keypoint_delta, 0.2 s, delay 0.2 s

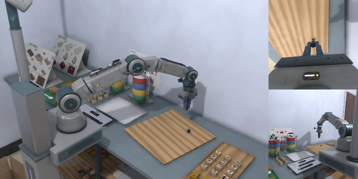R 327 922 1498, 0 100 0, 85 0 53, 17. Base. Camera 1091, 0 47 88, 100 -1 0

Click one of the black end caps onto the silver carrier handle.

R470417543513500509485500492 B500500500
